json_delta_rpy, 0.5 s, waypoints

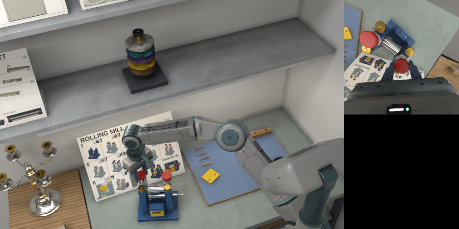R 527 431 211, 1 0 -100, -44 90 0, 39. Base. Camera -442 553 1417, 71 -20 -68, -33 -94 -6

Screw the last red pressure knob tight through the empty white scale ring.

{"arm": {"position": {"x": 0.1, "y": 0.1, "z": -9.8}, "grip": 0.00}, "base": {"forward": 0.0, "left": 0.2, "turn_left": 0.0}}
